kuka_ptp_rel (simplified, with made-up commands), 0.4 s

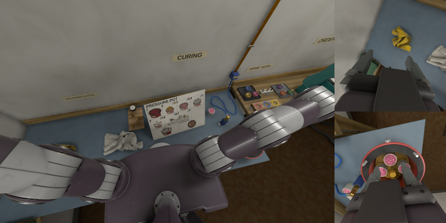R joints 79 51 15 90 0 23 10, 143 -607 123, 0 -1 -100, -100 -2 0, 60. L joints 65 13 -5 131 0 10 -50, 231 561 378, 21 46 -86, 30 -87 -39, 94. Torso joints 823. Base. Camera 5 -13 882, 49 -10 -87, -20 -98 0

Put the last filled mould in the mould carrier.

R: PTP_REL {A1 0.09, A2 -0.73, A3 0.52, A4 -0.21, A5 0.27, A6 0.50, A7 -40.59}
L: PTP_REL {A1 0.02, A2 0.04, A3 0.01, A4 -0.03, A5 0.07, A6 -0.01, A7 -0.08}
